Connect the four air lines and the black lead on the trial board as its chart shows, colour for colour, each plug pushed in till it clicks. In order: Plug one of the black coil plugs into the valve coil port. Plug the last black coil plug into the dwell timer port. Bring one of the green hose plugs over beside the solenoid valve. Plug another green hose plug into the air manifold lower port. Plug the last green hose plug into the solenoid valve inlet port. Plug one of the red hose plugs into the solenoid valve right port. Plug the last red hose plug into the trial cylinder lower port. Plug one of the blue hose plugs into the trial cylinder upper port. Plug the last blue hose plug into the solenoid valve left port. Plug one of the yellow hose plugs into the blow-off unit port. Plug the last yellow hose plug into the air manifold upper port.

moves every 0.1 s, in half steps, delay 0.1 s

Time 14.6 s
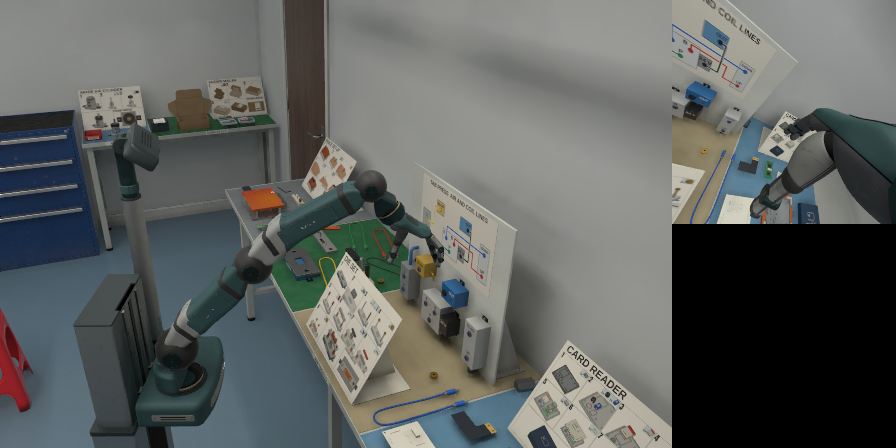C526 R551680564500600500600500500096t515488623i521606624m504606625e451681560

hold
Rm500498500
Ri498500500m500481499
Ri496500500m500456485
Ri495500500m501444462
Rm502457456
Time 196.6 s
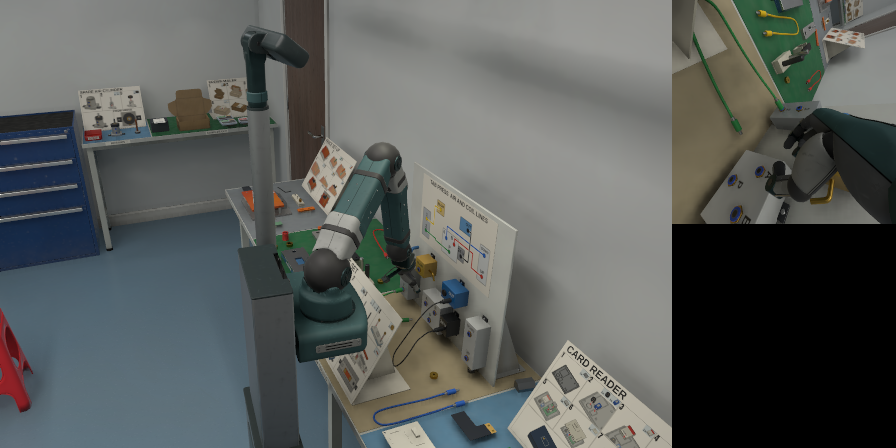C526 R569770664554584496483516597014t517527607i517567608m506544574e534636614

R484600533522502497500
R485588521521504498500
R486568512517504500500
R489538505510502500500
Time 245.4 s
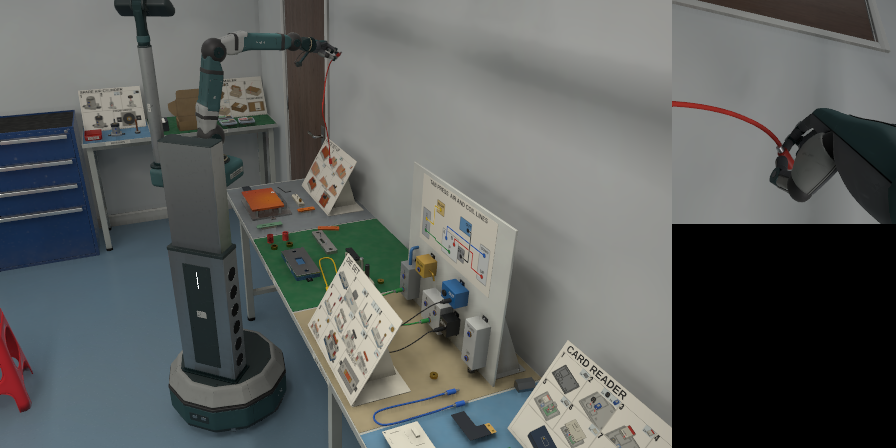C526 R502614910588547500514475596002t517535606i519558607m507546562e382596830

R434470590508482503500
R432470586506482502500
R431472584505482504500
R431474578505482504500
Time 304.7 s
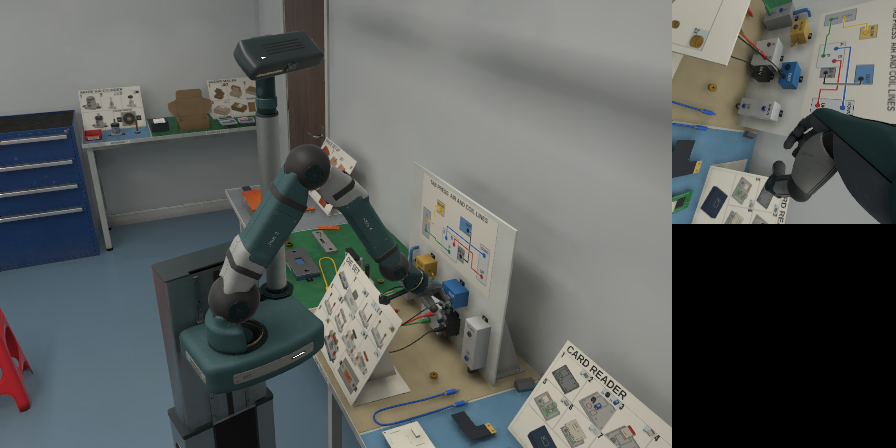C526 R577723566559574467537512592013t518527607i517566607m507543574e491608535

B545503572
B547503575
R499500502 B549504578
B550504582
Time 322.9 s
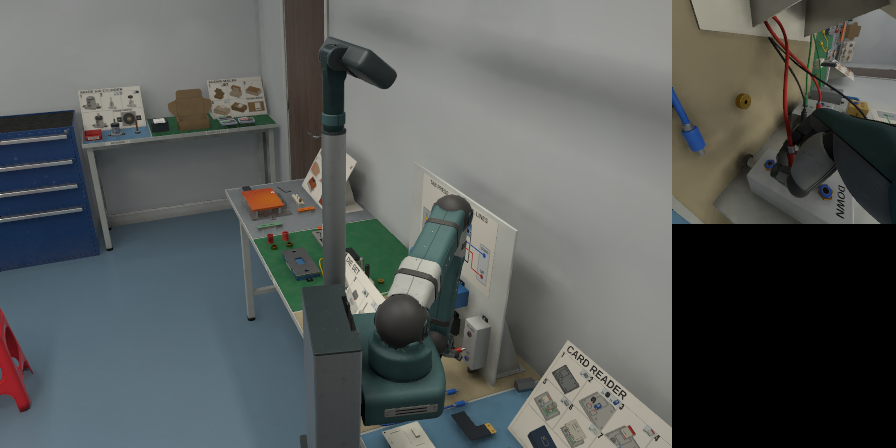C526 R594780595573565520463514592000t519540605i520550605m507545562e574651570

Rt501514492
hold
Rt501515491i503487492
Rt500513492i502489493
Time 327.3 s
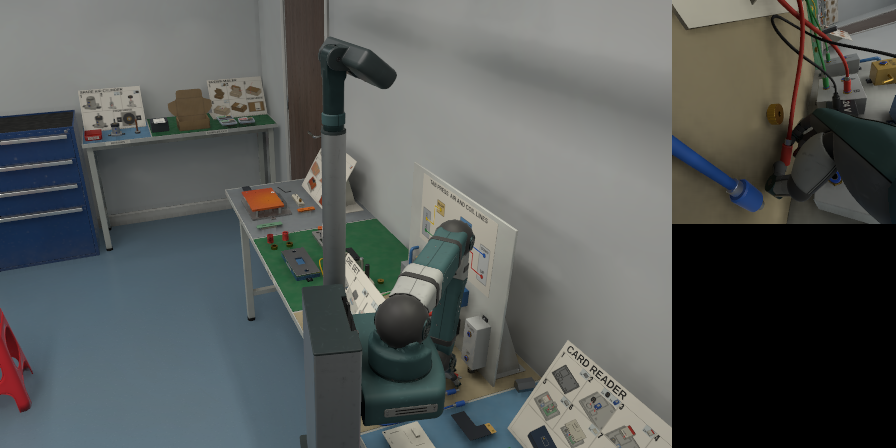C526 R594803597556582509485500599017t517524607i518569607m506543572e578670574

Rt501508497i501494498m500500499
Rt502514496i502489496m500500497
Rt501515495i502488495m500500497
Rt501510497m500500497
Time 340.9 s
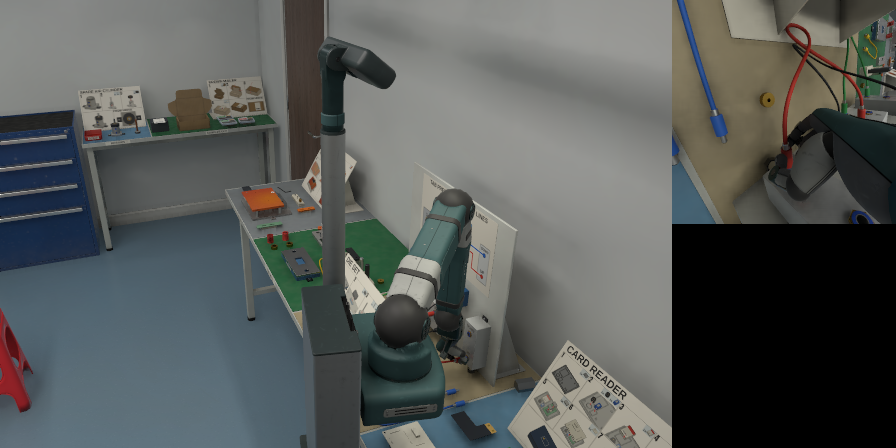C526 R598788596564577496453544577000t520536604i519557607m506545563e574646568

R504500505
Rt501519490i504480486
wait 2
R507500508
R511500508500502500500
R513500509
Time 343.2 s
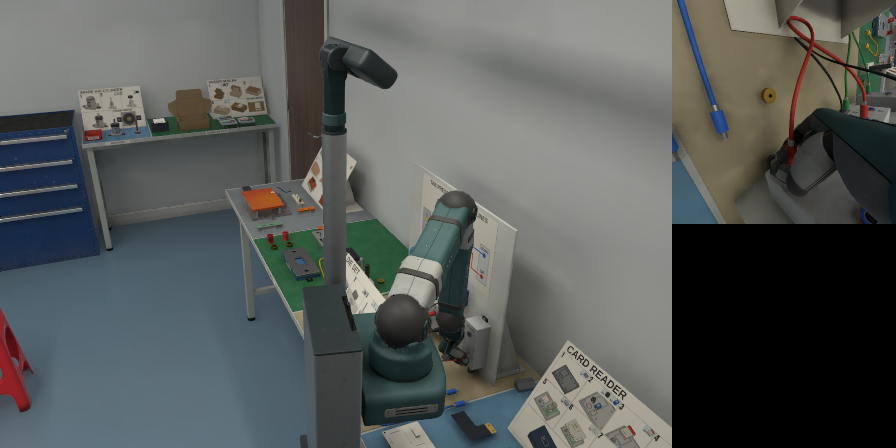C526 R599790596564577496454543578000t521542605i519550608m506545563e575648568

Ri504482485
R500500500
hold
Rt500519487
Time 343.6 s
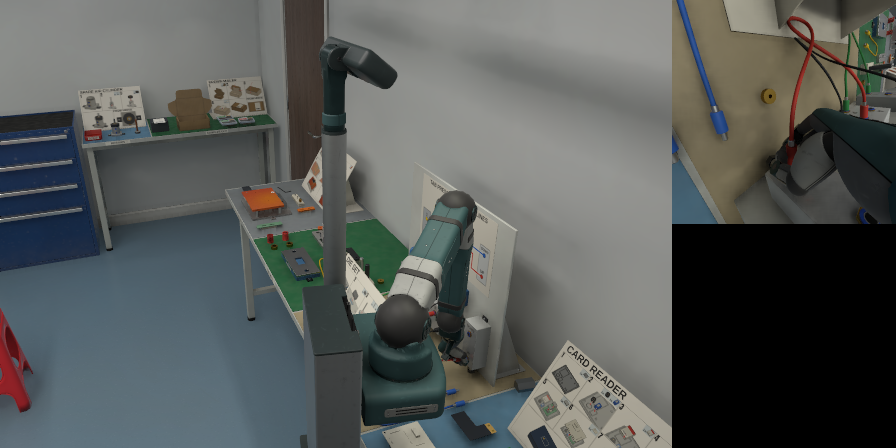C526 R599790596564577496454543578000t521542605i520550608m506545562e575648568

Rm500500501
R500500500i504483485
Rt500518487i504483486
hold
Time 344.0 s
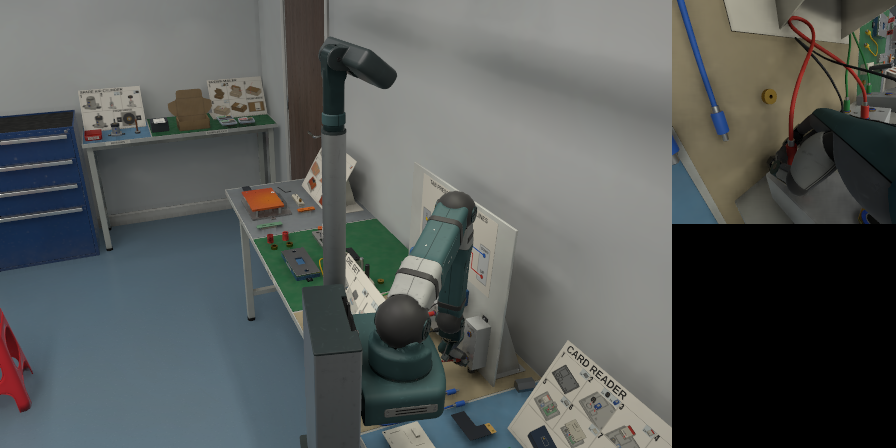C526 R599790596564577496454543578000t521542605i519550608m506545563e575648568

Rt500517487i504484486
R500500500
Rt500516486i504485485
Rt501517485
Rt501516485i505485485
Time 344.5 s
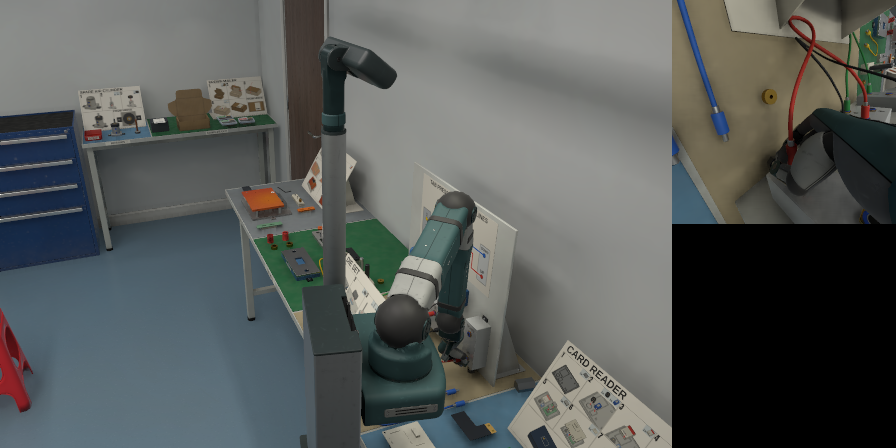C526 R599790596564577496454543578000t521542605i519550607m506545563e575648568

Ri505486485
R500496500t501513487i504489487
R499492502t498502495i501501496m500501503
R500490503t497487500i499516502m500499506
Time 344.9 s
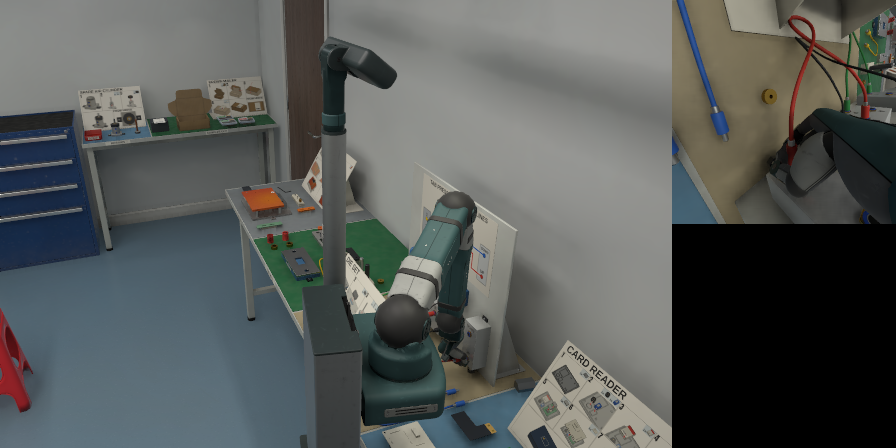C526 R599790596564577495454543578000t522542603i520550606m506545562e575648568

R499492502500500500500t496481501i497523503m500499508
R498494503t496481504i497520503m500499508
R496498499502504501500t498489503i498510501m500500506
R496498499505508504500t499498501i499500500m500499505
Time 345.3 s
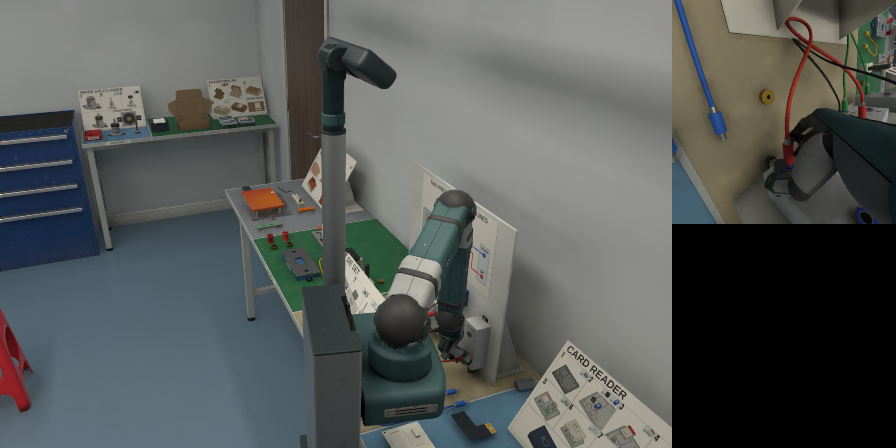C526 R599789597564577496454543578020t518523605i517572609m506544571e575647568

R494496498506512505500t500502499i500497499
R494496498511516505500t500503499i500496499
R494498498511518505500t500503500
R497500498508516506500i500498500
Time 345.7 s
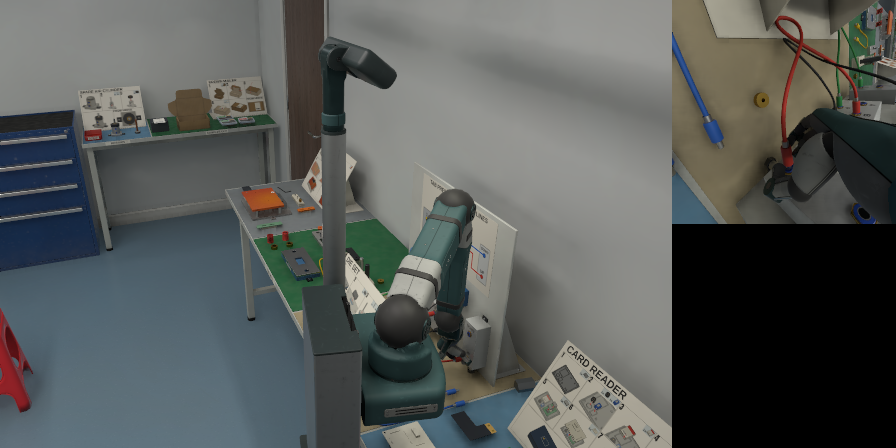C526 R597788597561579494461536585018t517524605i517570608m506543575e575647568

R498500499506512505500t500502500i500498500
Rt500501500
R498498499502502501500t500501501
hold
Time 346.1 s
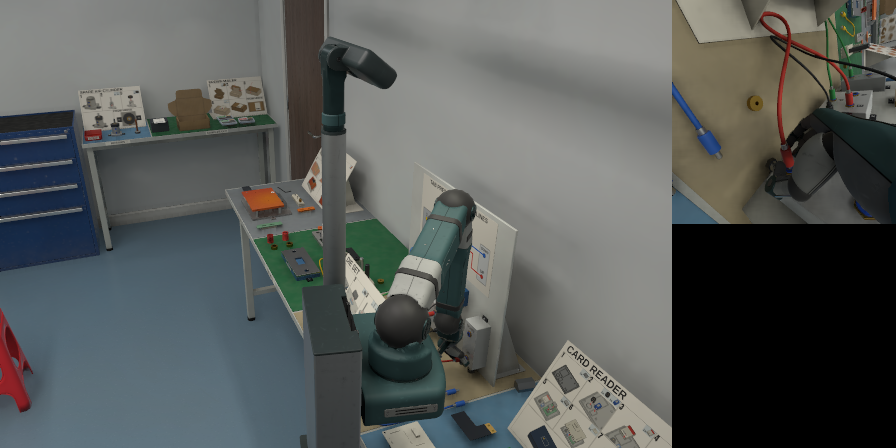C526 R597788596558581493466532588014t517526605i517568608m506543575e575647568

R500500500t500501501i500499500
hold
Rt501504500i501495500
R498496499
Rt500504500i500495500
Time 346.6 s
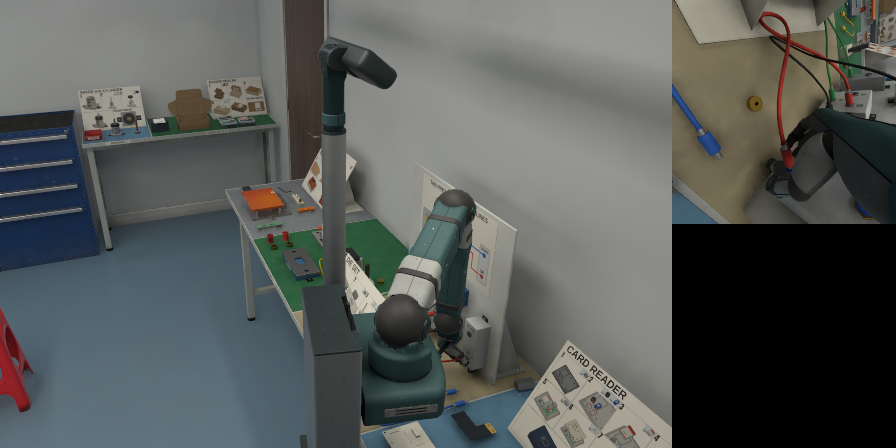C526 R597788596558581493466532589011t518529606i518565608m506543575e575646568

Ri500495500
Rt500502500i500500499
Rt500499500i500499500
Rt500500499i500497498m500500499
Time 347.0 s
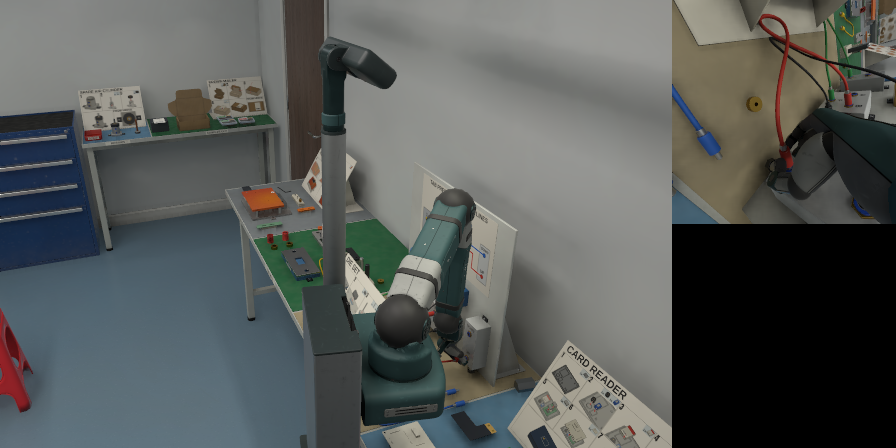C526 R597788596558581493466532589006t518532606i518562608m506543575e575646568

Rt500505497i501492497m500500497
Rt501511494i502487493
Rt501511495i502488494m500500497
Rt501512495i502488494m500500497
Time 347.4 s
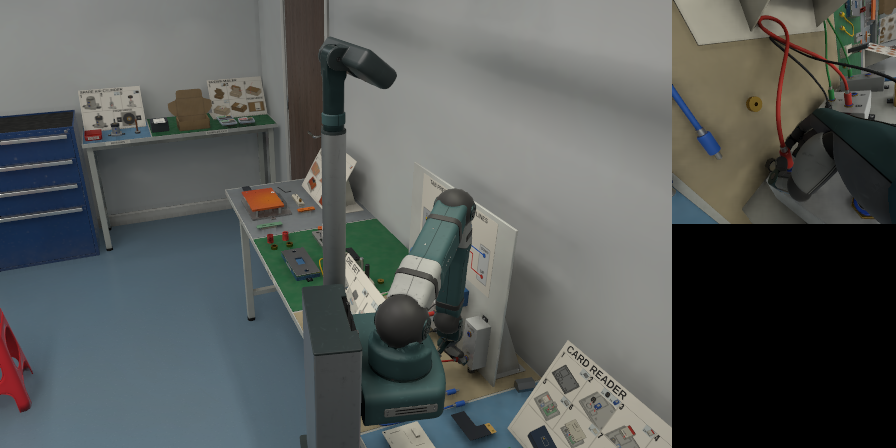C526 R597788596558581493466532589002t518534605i518559607m507543572e575646568

Rm500500497
Ri503487493m500500497
Rt501507497i502490495m500500497
Rt501504498i502492496m500500497
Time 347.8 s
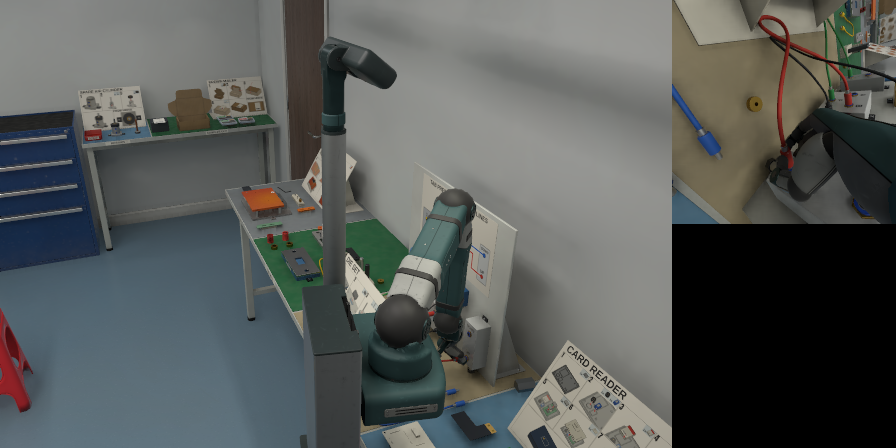C526 R597788596558581493466532589001t517535605i518559607m507543568e575646568

R502500501t501505498m500500497
R504500501m500500497
R504502501
R504502501t501508496i501490495m500501498
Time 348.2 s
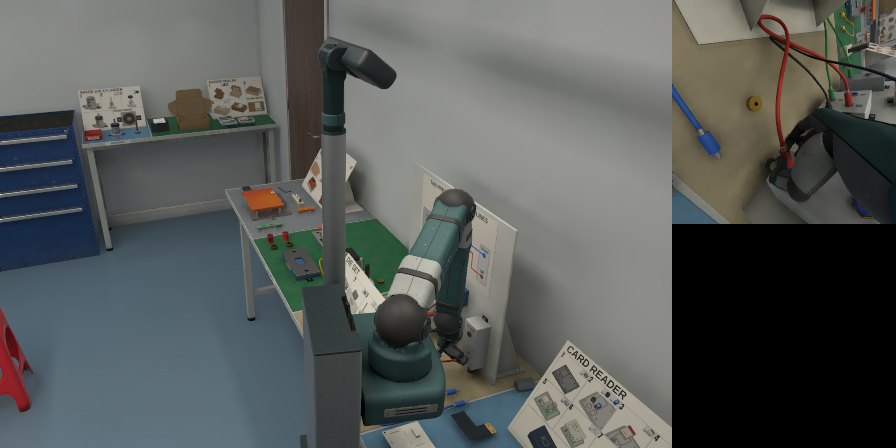C526 R597788596558581493466532589002t518534605i519558607m507543565e575646568

R506500502t501510495i502488494
R508500503500502500500t501511495i502487493m500501499
Rt501513494i502485492
R505500504t501515493i499485491
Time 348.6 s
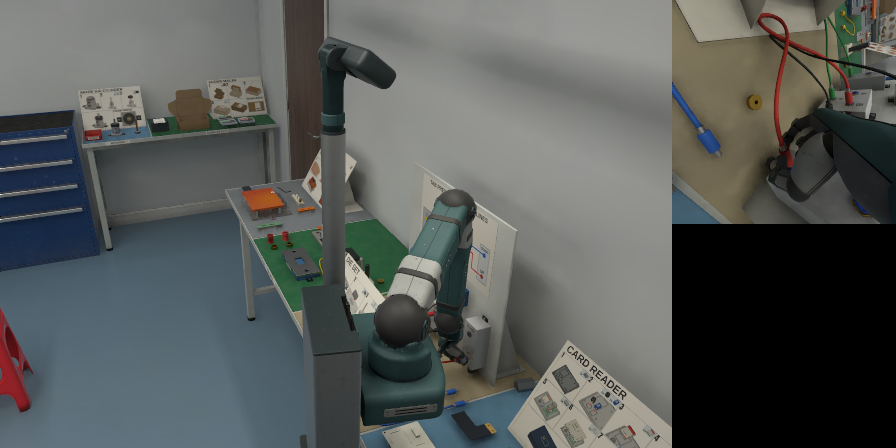C526 R598788596558581492467532589001t519535605i522557607m507544563e575647568

Rt501515492i501484490
hold
hold
R510500507
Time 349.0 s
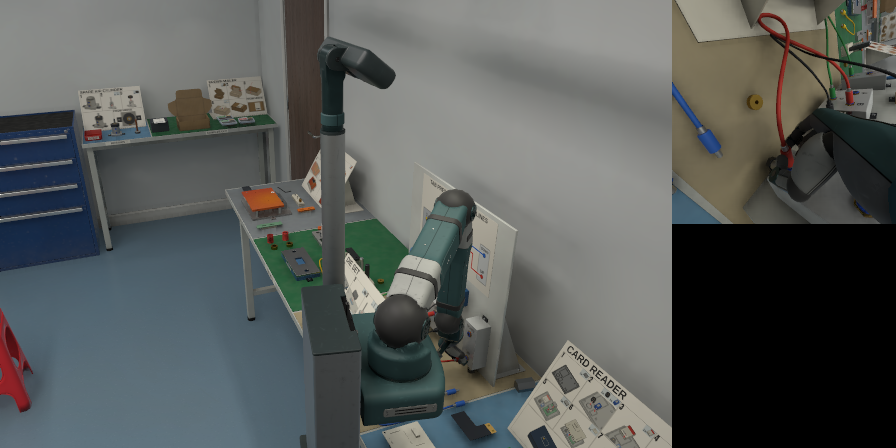C526 R597788596558581492467532589001t518535604i519557607m507545563e575647568

R513500509
R516498512503502500500
R518498513
R518498516
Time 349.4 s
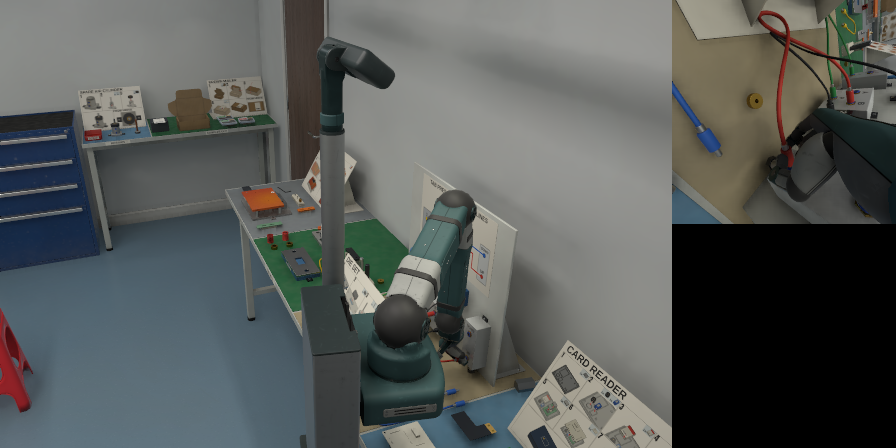C526 R598789596558581492467532589000t519536603i519557606m507545563e576647568

R520496517502502501500
hold
hold
hold
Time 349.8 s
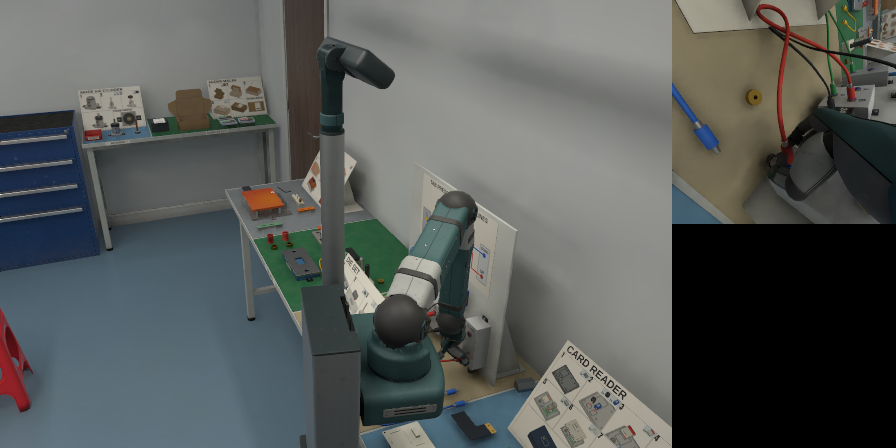C526 R599789597558581492467533589000t521537603i519557606m507545563e576648567

R511494515
hold
hold
R507494510
R505496506
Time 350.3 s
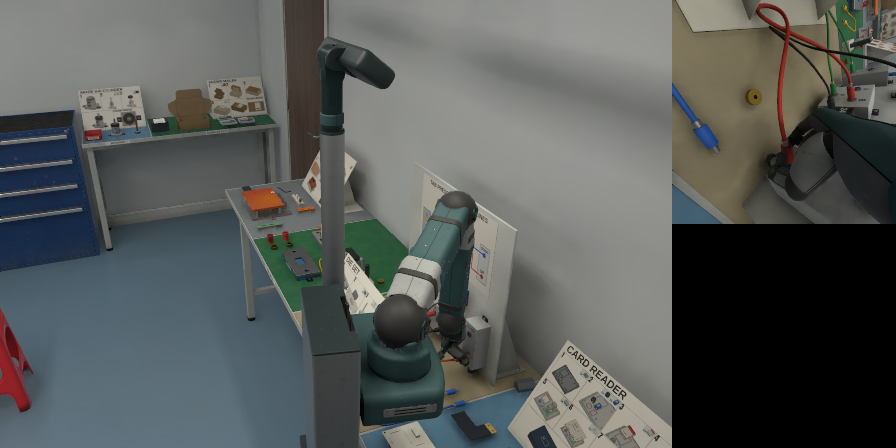C526 R599789597558581492467532589000t521537603i519557606m507545563e576648567

R500498503
R499498502
R498496503t499514494i503484492
hold
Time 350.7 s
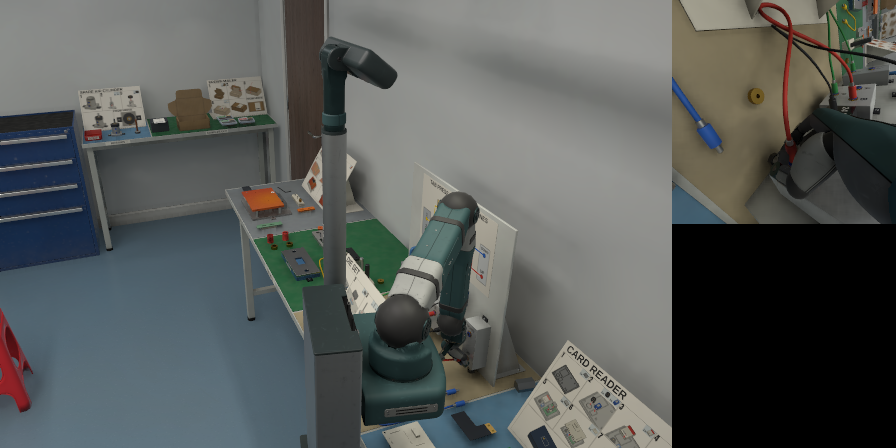C526 R600790596558581492468532589000t520540602i519552605m507545563e577648568

R496492505t500513494i503486492
Rt500514492i503485490
hold
R498494506t500508496i502492494m500500502
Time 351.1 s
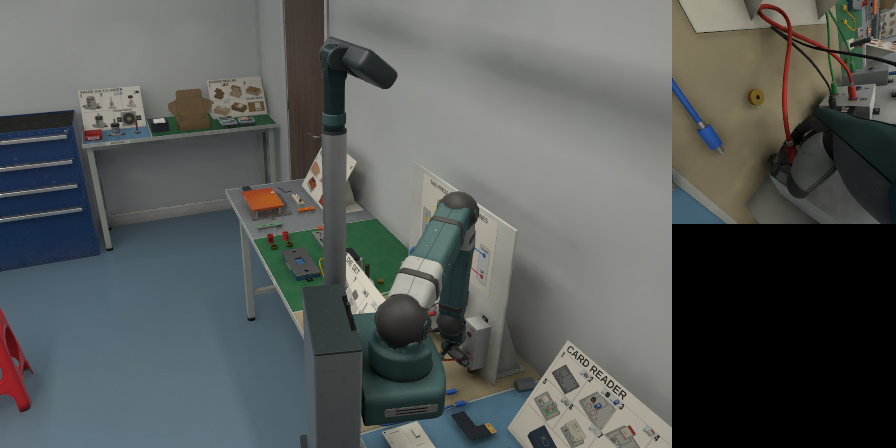C526 R599790596557581492468532589000t519541604i519551607m507545563e576648568

R501496506t499497501i500505499m500499507
R501496506t498490501i498515501
R501496506t498486502i498516501m500499510
R501496506t498487501i498514500m499500508
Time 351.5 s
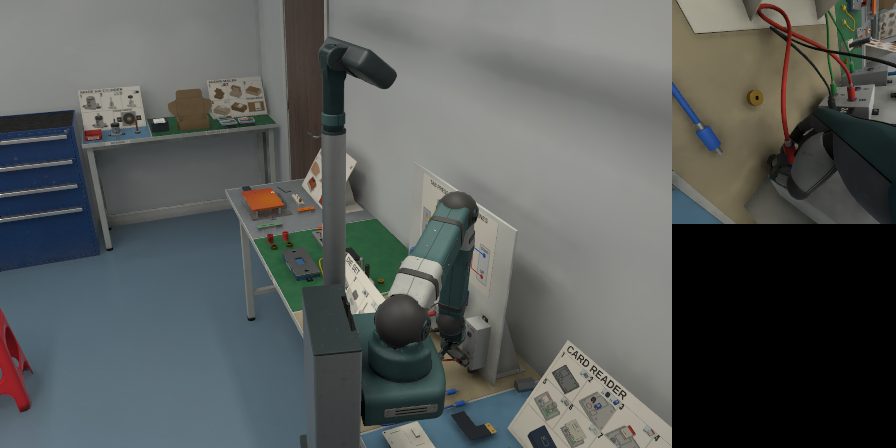C526 R599789597558581492468532589006t518533606i518563608m507543570e576648568

R499496504i499505500
R496494502t500498500i500501500
R493494500t500501500i500498500
R488494496499500502500t500502500
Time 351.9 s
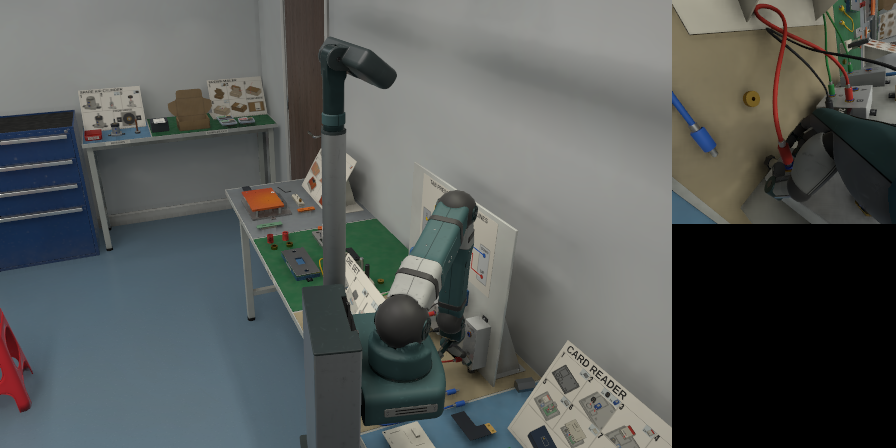C526 R598788597557582492467531589015t518526606i517568608m506543575e575647568

R482496494498500503500
R478498493
R478500493499500502500
R484500495499500502500
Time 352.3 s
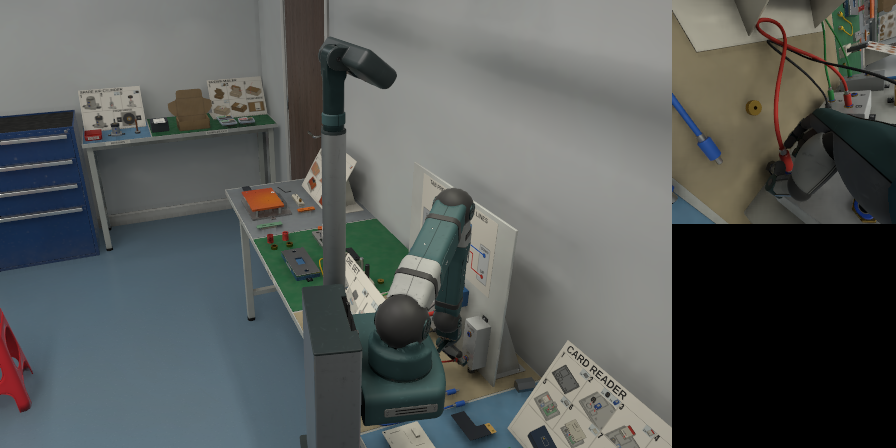C526 R594788596556583492466531589013t517527606i517567608m506543575e573646568

R490500497
hold
R498498499500500500500
hold
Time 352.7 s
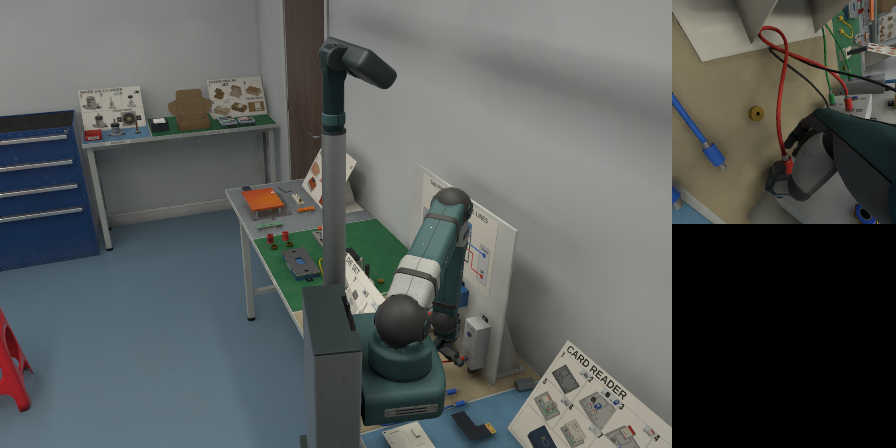C526 R593788596555583492466531589013t517527606i517567608m506543575e573646568

R500500500
Rt500503500i500495500
hold
R503500500t500503500i501495500
Rt500503500i501495500
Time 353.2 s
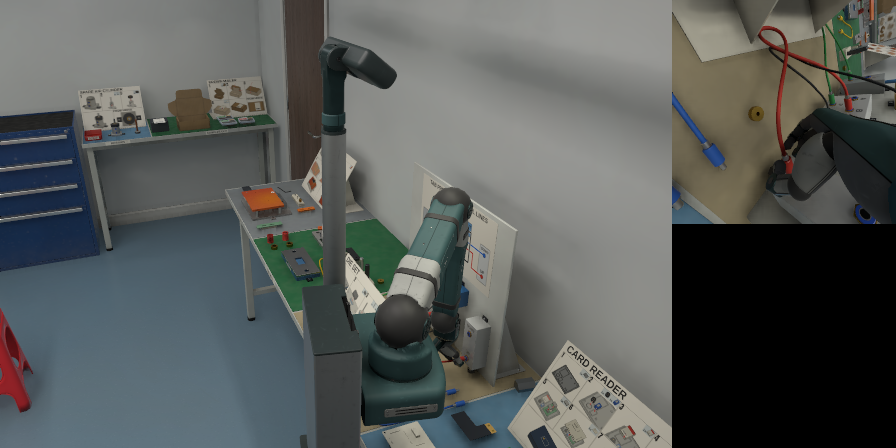C526 R593788596555583492466531589009t517530606i518564608m506543575e573646568

R501500498i501495500
Rt500502500i500495500
Rt500503500i500495500
Rt500503500i500495500
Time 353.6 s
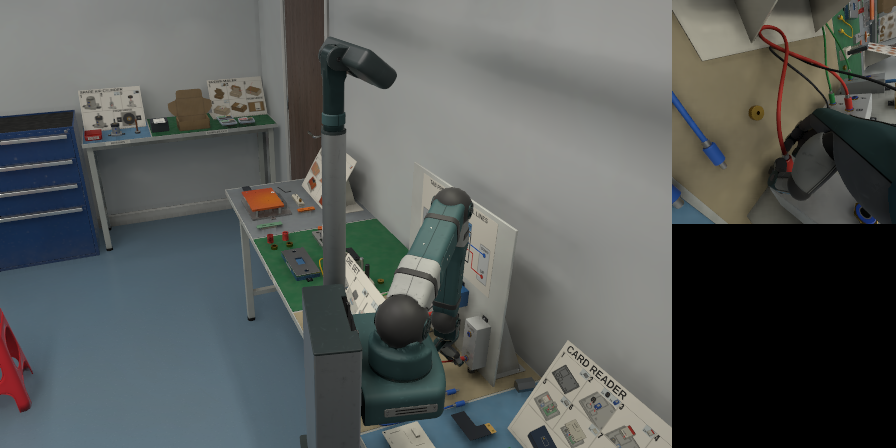C526 R593788596555583491466532589004t517532606i518558608m506543575e573646568

Rt500503500i501495500
Rt500503500i500500499
Rt501501499i501497498m500500499
Rt501506496i501492495m501500497
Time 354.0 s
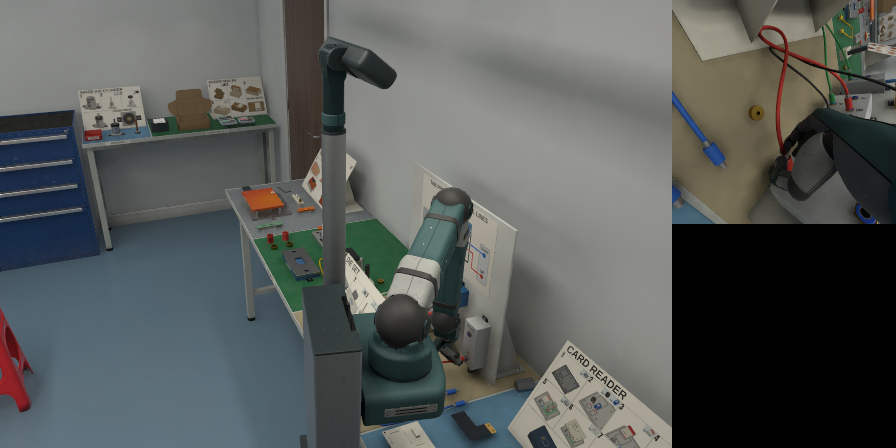C526 R593788596555583491466532589000t517535607i519557609m506543575e573646568

Rt501510493i502487492
Rt502513492i503486491m500500497
Rt501509496i502490495m500500497
Rt500507497i500492496m500500497
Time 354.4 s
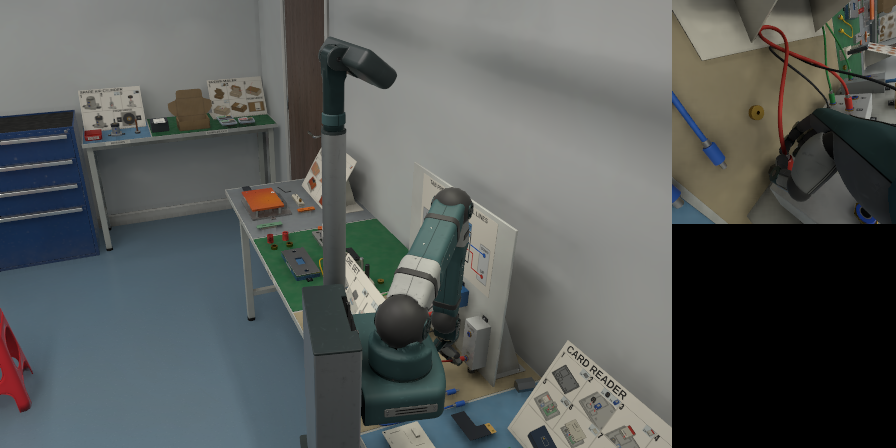C526 R593788596555583491466532589000t518536605i520553607m506543571e573646568

Rt501509496i502490495m500500497
R501500498t502513493i503487492m500500497
Rt501514492i503486491m500500497
R502502497500502500500m500500497
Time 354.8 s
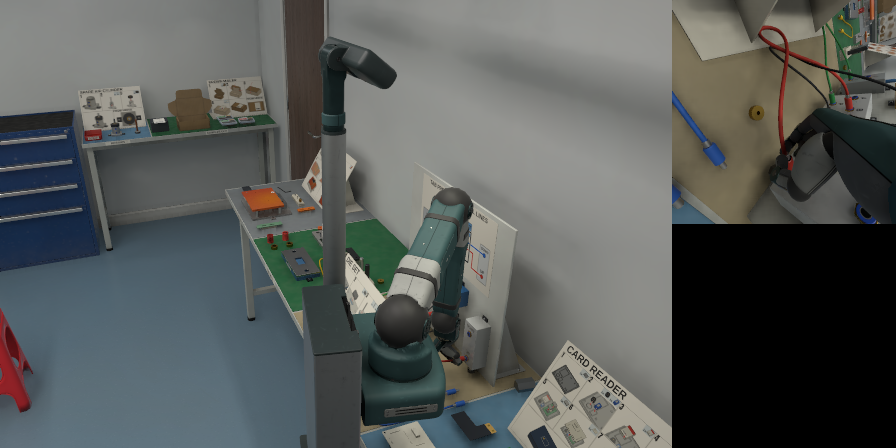C526 R593788595555583491466532589000t518536605i519553607m506543567e573646568

Rm500500497
R504500501
R505498504t502515492i503486491m500501498
R506498505t502517491i503484490
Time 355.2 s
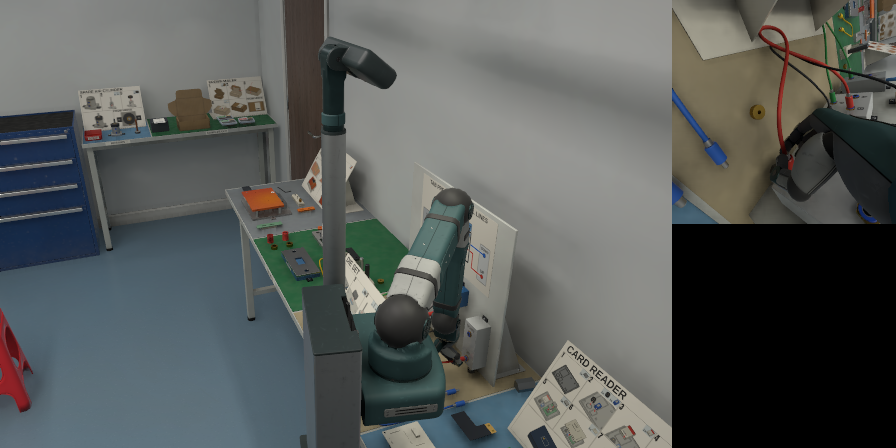C526 R594788595555583491467532589000t518537605i519553607m507544564e573646568

Rt502519489i504482488
R506500505t502520488i504480486m500501499
Rt502521488
hold
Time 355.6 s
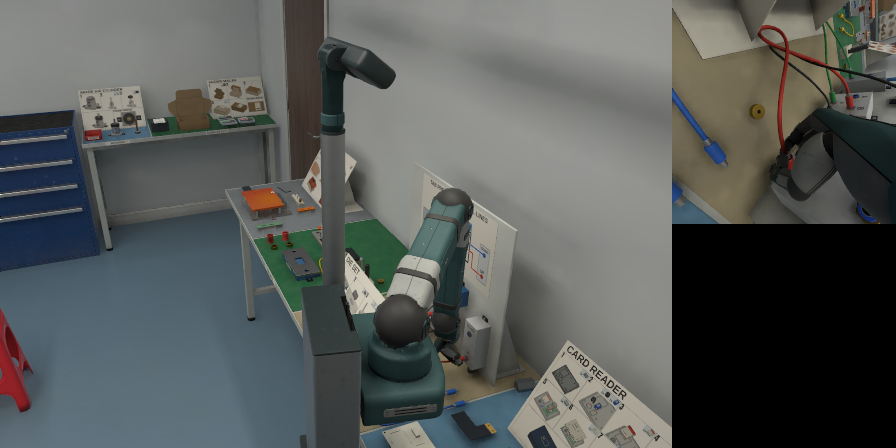C526 R594788595555583491467532589000t518537605i519553607m507545563e573646568

Ri504480486
hold
R506500505
R509500504500502500500
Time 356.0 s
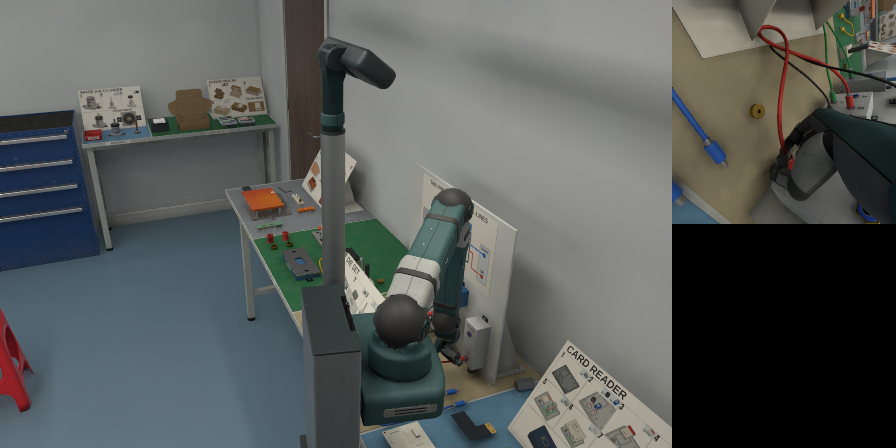C526 R594788595555583491467532589000t518537605i519553607m506545563e574646568

R511500505
R512500507
R514500508
R515500511502502501500
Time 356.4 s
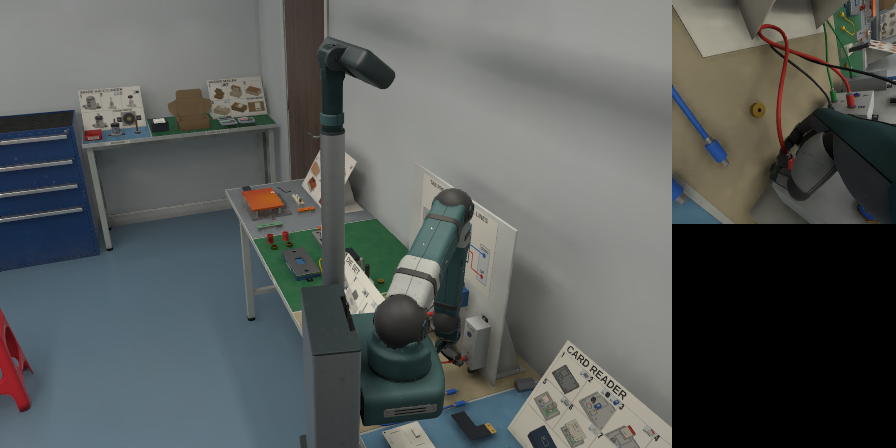C526 R594789595555583490467532589000t518537604i520553607m506545563e574646568

R515498511
R513498509502502501500
R510498507
hold
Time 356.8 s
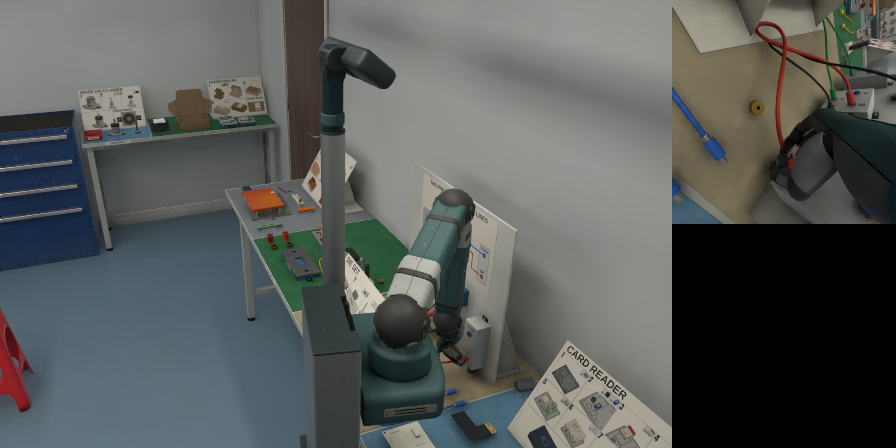C526 R595789595555583490468532589000t518537604i520553607m506545563e574646568

hold
R506500505t502518490i503483489m500500501
R503500502t501508496i501494495m500499505
R502500501t500495501i499508500m500498510
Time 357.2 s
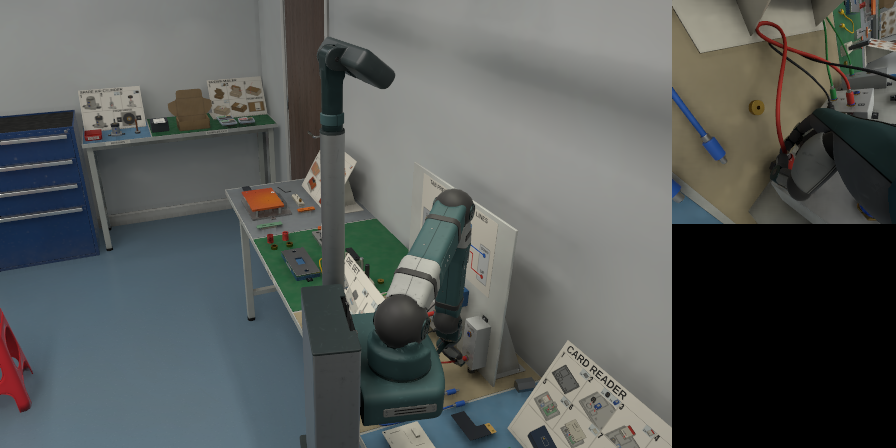C526 R595789595555583490468532589000t518537604i519554607m506545564e575647568

R499496502t499491503i498513501m500500508
R485478507500502503500t499489504i498514502m500500507
R469456505504502505500t499492502i498510501m500500502
R466440485508506503500i499503501m500499502
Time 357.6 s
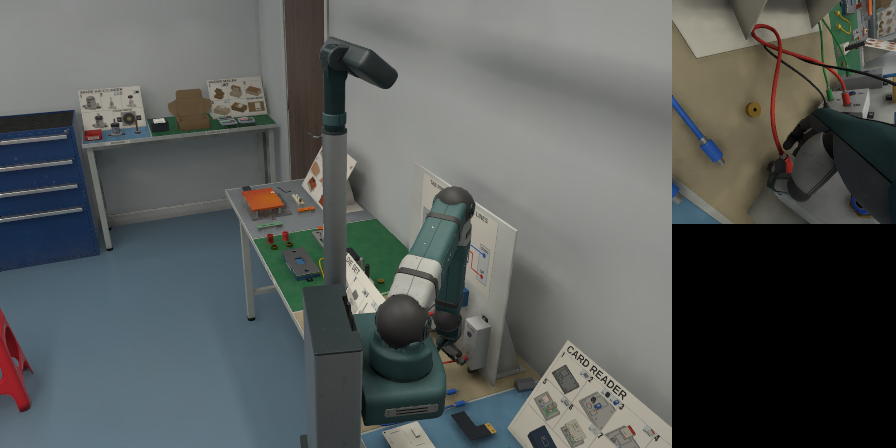C526 R593784596554584491468530590013t517528607i517568608m507544573e572642567

R477438461513510502500t500500499i500499500
R504458436521518495500
R527484418527524490500
R534518416532526486500
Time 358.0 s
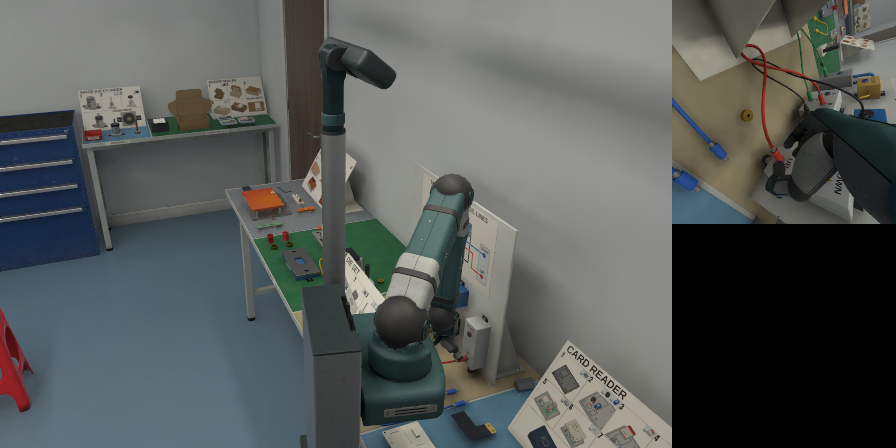C526 R591775586554584496478519596013t517527607i517567608m507543574e571635563

R524544423536524484500
R494560436528516488500
R470564453518506496500
R461550486505492496500
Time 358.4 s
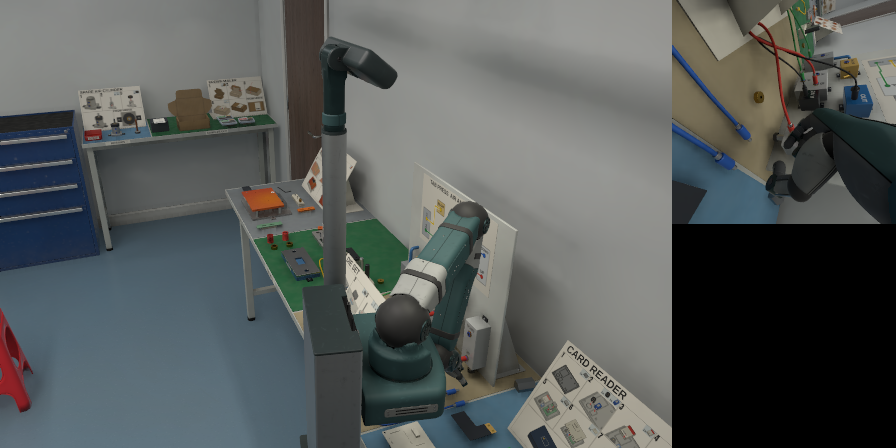C526 R591786572560579506492498600013t517527606i517567608m507543574e584660568

R467530515496482495500
R480514517494486495500
hold
hold
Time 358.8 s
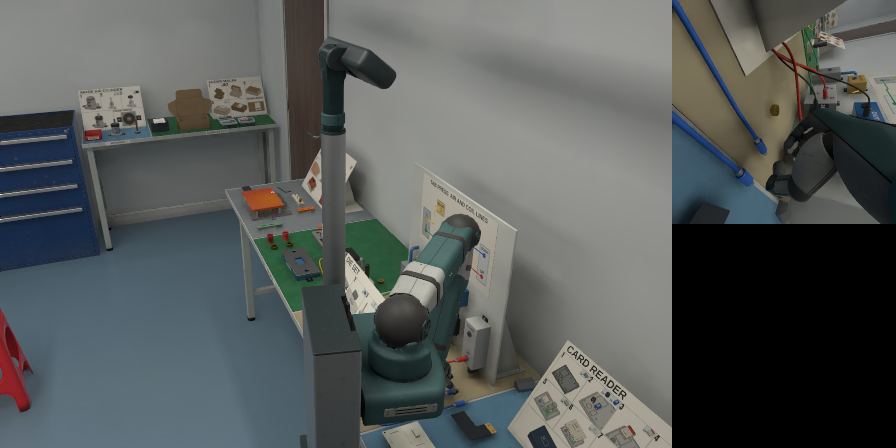C526 R587790574562578510484501599013t517527606i517567608m507543574e580665571

R500500500
R499502502
R500512507499502504500
R501524516500504507500
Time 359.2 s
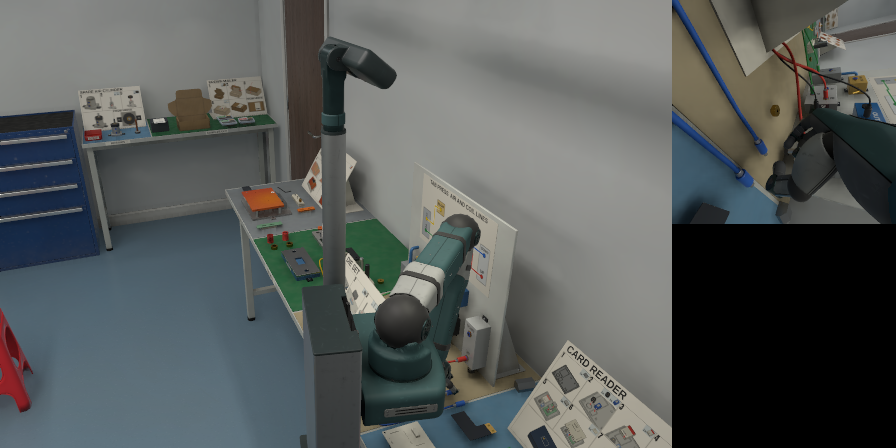C526 R587791575561579509484501599013t517527606i517567608m507543574e580665571

R503534520500504510500
R503540520499504509500
R502540514
R502536507500502503500
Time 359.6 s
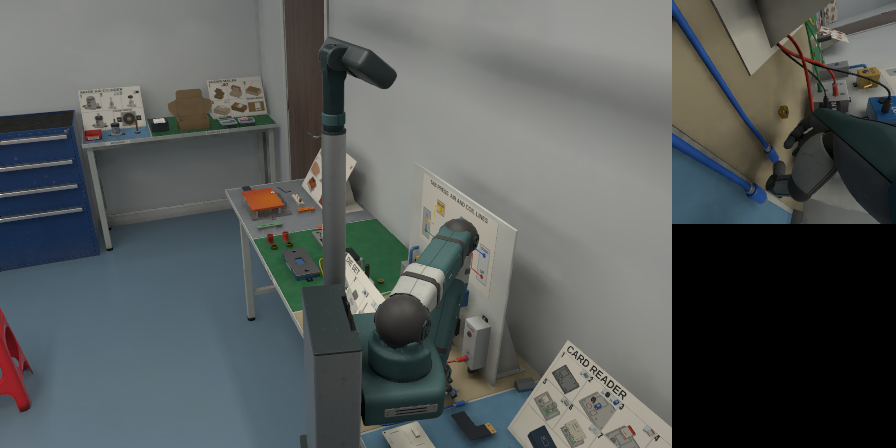C526 R588799578557582507487500599013t517527606i517567608m507543574e580670572

R502530501
R500520500
R500510500
hold
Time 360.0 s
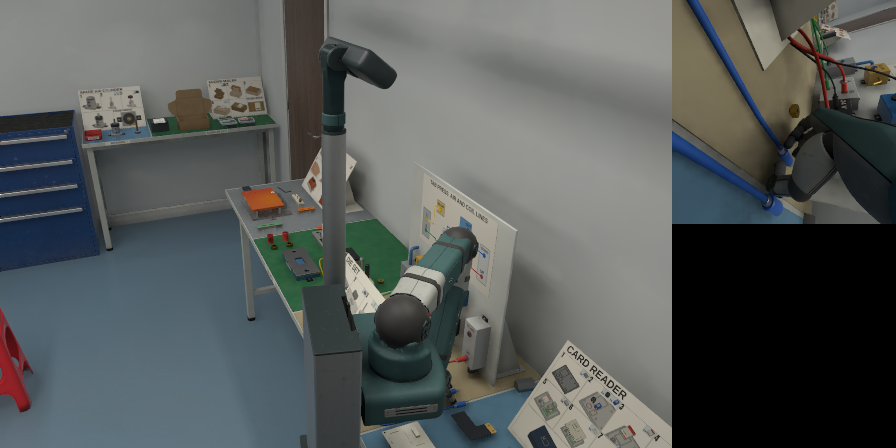C526 R588803579556582507488500599013t517528606i517567607m507543574e580675573

hold
Ri500500501
Rt501504501i501496501
hold
Rt501504500i501495500
